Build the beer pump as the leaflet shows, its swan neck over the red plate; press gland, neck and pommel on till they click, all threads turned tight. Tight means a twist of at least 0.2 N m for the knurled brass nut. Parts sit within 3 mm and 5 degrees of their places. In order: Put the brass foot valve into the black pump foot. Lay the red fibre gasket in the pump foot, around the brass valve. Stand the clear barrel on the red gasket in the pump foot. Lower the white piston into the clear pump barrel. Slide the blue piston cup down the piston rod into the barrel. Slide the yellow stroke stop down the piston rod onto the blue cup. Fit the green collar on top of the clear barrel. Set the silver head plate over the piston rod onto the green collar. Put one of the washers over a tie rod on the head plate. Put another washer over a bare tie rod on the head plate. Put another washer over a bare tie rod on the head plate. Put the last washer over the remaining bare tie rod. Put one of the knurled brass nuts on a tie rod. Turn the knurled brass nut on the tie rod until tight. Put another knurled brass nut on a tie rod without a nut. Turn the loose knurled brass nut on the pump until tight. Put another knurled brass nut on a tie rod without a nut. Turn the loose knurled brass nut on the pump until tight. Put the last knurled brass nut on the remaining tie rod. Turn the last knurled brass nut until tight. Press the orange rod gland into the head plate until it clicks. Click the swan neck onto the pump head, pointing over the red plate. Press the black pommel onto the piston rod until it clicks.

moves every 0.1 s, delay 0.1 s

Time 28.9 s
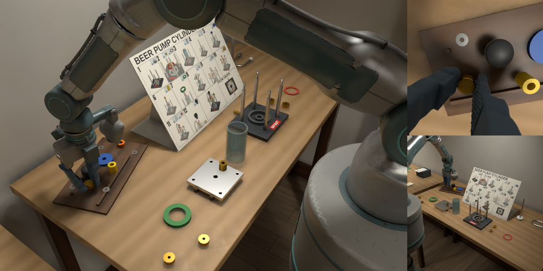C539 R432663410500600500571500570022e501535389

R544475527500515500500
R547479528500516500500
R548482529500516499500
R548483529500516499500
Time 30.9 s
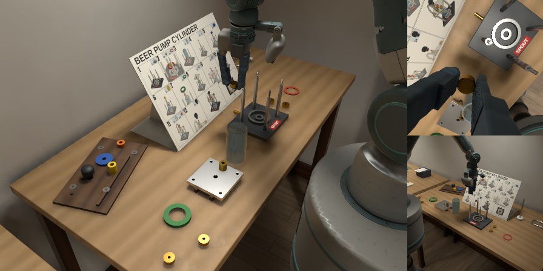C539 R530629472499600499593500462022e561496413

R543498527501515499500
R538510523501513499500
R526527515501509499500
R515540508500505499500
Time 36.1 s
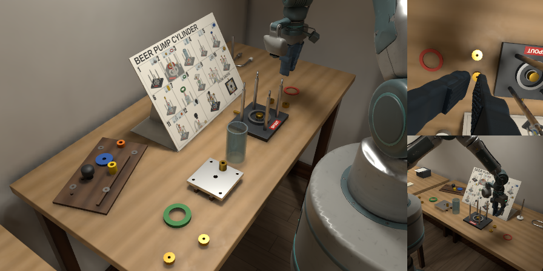C539 R570645514500600499418499442005e579520444

R517521522501543499500
R516523522501542500500
R516525522501542500500
R517525522501542500500
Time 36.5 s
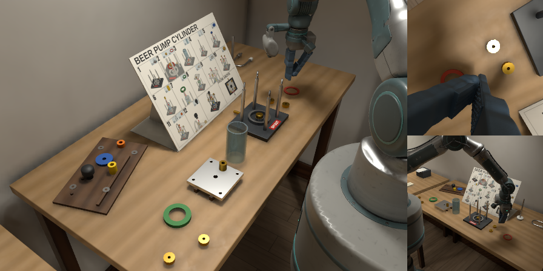C539 R576655524500600499400500500000e582532452

R516524521501540500500
R513519517501533500500
R509514511501524499500
R504506505501513499500
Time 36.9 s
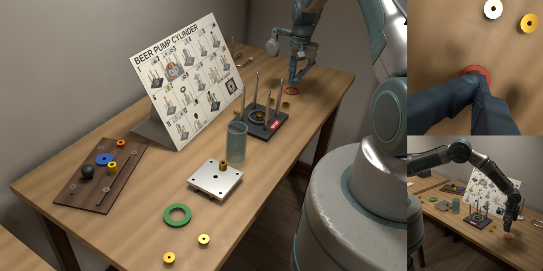C539 R583665533500600499414500551000e585543457

R501501501
hold
hold
R500505498
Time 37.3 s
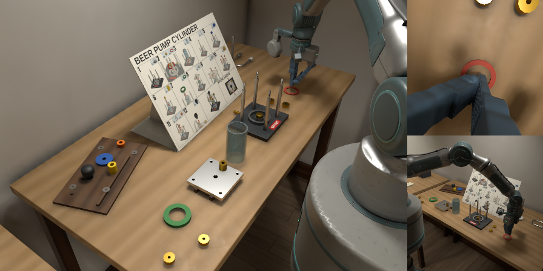C539 R583666534500600500418500557000e585544457

R500512498
R500515498
R501511498
R508505493
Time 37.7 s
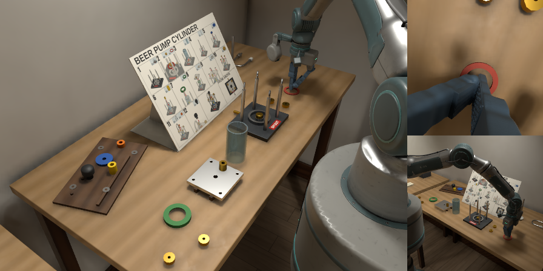C539 R583671534500600500418501557000e585548459

R515501488
R521498484
R523498483
R524498482
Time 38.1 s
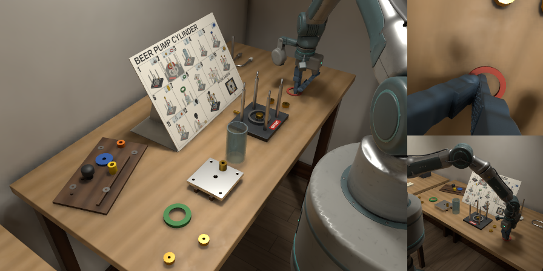C539 R590673529500600500418500557000e590544457

R524499482
R523498482
R523499482
R523498483500500500500
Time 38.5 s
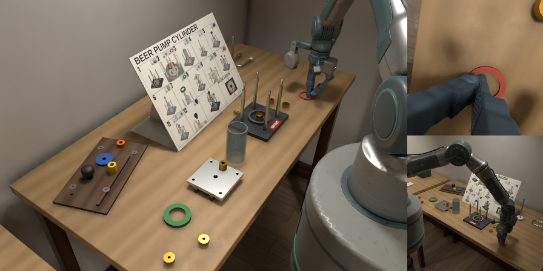C539 R600673522500600500418500557000e596539455

R524499482
R524498482
R523498482
R520498484
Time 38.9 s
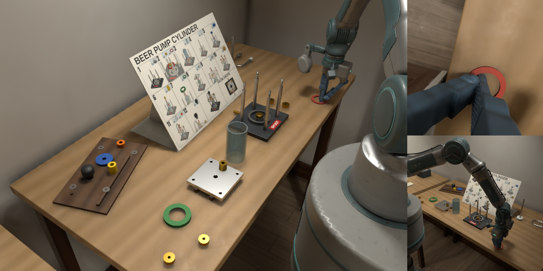C539 R610673515500600500418500557000e602536453

R517499487
R510499492
hold
R500499499500500500500
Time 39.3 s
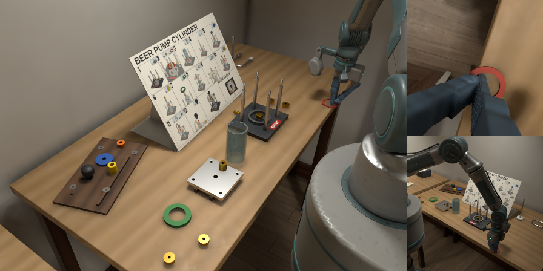C539 R616673511500600500418500557000e605534451

hold
R500498499
R500497499500500500510
R498490500501500501500
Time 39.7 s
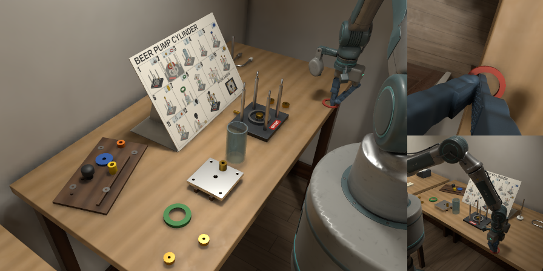C539 R616673511500600500418500557000e605535451

R495484502502500502540
R488483507504500505540
R481488512505500508535
R480492514506500509500
